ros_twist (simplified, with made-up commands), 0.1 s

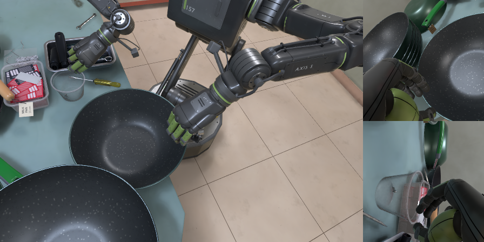R 447 -287 102, 23 -69 -69, 96 25 6, 15, tips 16 35 122, 23 64 124, 6 65 123, -10 41 65, -22 39 59. L 534 169 232, 0 -1 -100, -82 57 0, 26, tips 15 -26 124, 21 -67 125, 4 -67 125, -12 -68 121, -28 -70 109. Camera 849 244 750, -53 -15 -83, -48 86 16

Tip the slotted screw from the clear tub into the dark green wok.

right_twist: {linear: {x: 0.000, y: 0.000, z: 0.000}, angular: {x: 0.00, y: 0.00, z: 0.00}}
right_gripper: {position: 0.033}
right_thumb: {thumb_x: 0.000, thumb_y: 0.000, thumb_z: 0.000}
right_index: {index_x: 0.000, index_y: 0.000, index_z: 0.000}
right_middle: {middle_x: 0.000, middle_y: 0.000, middle_z: 0.000}
right_ring: {ring_x: 0.000, ring_y: 0.000, ring_z: 0.000}
right_little: {little_x: 0.000, little_y: 0.000, little_z: 0.000}
left_twist: {linear: {x: 0.000, y: 0.000, z: 0.000}, angular: {x: 0.00, y: 0.00, z: 0.00}}
left_gripper: {position: 0.026}
left_thumb: {thumb_x: 0.000, thumb_y: 0.000, thumb_z: 0.000}
left_index: {index_x: 0.000, index_y: 0.000, index_z: 0.000}
left_middle: {middle_x: 0.000, middle_y: 0.000, middle_z: 0.000}
left_ring: {ring_x: 0.000, ring_y: 0.000, ring_z: 0.000}
left_little: {little_x: 0.000, little_y: 0.000, little_z: 0.000}
